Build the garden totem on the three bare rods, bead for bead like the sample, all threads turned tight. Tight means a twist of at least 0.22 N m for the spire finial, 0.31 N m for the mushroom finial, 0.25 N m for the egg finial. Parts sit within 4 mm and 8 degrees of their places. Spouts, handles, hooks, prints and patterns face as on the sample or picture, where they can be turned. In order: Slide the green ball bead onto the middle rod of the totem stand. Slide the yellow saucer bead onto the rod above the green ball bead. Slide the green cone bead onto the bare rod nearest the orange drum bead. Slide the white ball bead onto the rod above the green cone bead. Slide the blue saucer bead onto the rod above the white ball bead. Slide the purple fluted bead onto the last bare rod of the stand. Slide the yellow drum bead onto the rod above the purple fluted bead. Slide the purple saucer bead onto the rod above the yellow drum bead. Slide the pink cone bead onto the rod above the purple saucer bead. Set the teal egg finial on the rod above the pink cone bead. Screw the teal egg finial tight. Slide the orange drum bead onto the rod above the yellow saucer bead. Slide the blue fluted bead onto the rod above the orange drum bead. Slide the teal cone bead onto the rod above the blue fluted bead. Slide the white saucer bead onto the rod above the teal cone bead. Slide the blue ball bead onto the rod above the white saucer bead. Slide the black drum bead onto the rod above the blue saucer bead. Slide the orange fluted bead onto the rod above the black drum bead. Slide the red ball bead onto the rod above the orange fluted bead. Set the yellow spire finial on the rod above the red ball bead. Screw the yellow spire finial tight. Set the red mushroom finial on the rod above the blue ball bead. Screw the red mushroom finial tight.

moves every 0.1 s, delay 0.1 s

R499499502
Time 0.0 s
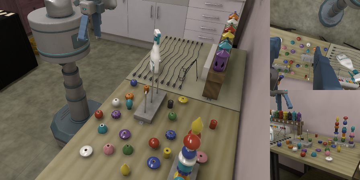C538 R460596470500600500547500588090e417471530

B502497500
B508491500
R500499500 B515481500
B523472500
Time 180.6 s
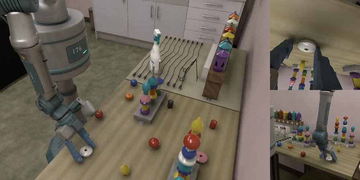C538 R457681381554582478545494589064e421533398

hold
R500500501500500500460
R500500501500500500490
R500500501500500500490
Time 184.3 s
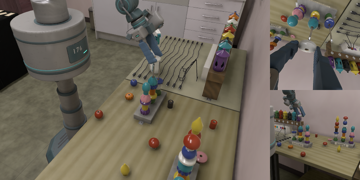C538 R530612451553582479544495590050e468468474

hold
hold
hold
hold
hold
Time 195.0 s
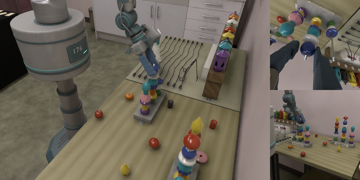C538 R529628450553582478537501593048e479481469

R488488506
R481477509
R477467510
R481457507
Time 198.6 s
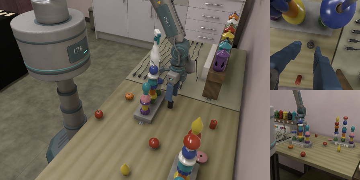C538 R551666449500600500558500582042e498524466

R498521499
R499524499
R498521498
R497514498
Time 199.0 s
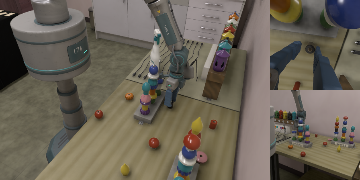C538 R551676449500600500558500582042e499531466

R497506499
hold
hold
R499499500500500500460
R499499500500500500460
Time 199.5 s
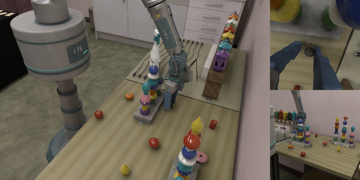C538 R551678449500600500558500582042e500535465

R499498500500500500460
R499498500500500500465
hold
hold
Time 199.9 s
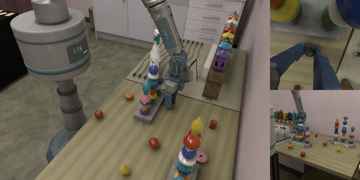C538 R551679449500600500558500582028e500535465

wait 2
R499491500
R499482500
R499469500
R498460500500498500500
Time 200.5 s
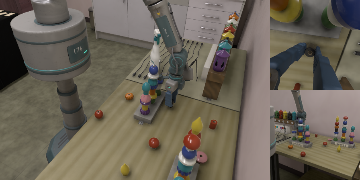C538 R551675449500600500558500582028e499532465

R498452501500496499500
R497449502500495499500
R496448503499494499500
R495448505499494500500
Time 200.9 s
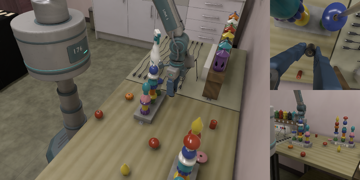C538 R550656449502600500554499584028e496514467

R492449509500493500500
R489450512500492500500
R485453516500492501500
R482456519500491501500
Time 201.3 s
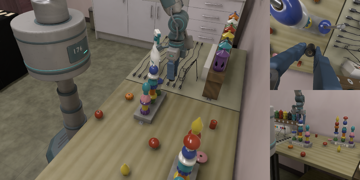C538 R547635453503600499544500590028e489495471

R480459523500491501500
R478463524501492502500
R479473522501493502500
R482484519501494502500
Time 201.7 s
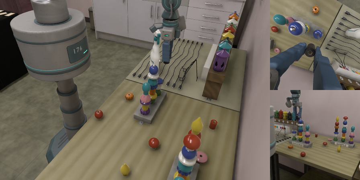C538 R539617462502600499532500595028e479479478

R488497513
R493505507500499501500
R496506502500499501500
hold
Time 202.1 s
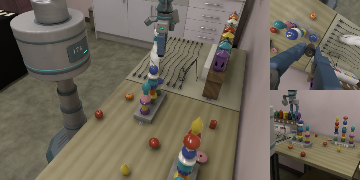C538 R534615468501600499527500596028e477475481

hold
hold
hold
R499503499
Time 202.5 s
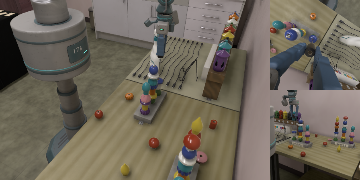C538 R534615468500600500526500596028e477475481

R498508498
R498511498
R498513499
R499519500
